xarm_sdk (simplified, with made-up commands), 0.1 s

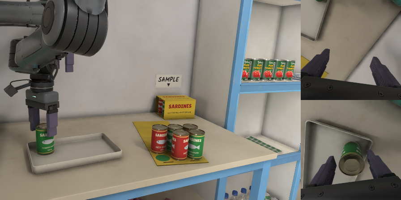R 70 148 82, 0 0 -100, -20 98 0, 72. L 228 319 251, 0 0 -100, 0 100 0, 94. Base. Camera -255 -583 361, 73 65 -22, 68 -73 6
right.set_servo_cartesian([70.2, 147.5, 82.3, -180.0, -0.1, -168.6])
right.set_gripper_position(648)
left.set_servo_cartesian([228.5, 318.7, 251.5, 180.0, 0.0, -180.0])
left.set_gripper_position(850)
base.move(0.0, 0.0, 0.0)

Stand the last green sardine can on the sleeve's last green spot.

right.set_servo_cartesian([70.2, 147.4, 82.4, -180.0, 0.0, -168.6])
right.set_gripper_position(395)
